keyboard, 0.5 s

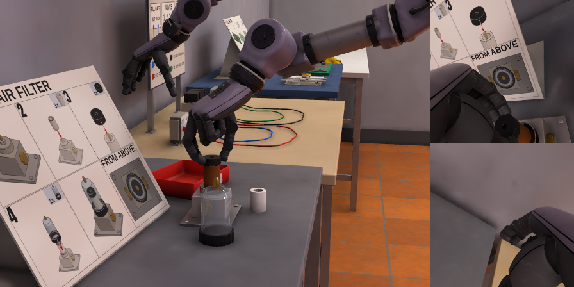R -151 237 1565, 0 100 0, -94 0 34, 96, tips 15 -12 123, 26 105 124, 5 106 125, -16 106 122, -40 102 103. L -7 295 1181, 1 100 1, 97 -1 25, 26, tips 15 -25 124, 22 -66 126, 5 -66 125, -12 -43 56, -28 -40 51. Base. Camera 410, 0 23 97, 100 0 0

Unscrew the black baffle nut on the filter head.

L> a1 q60 x15 thumb 0 -3 0 middle 0 1 0
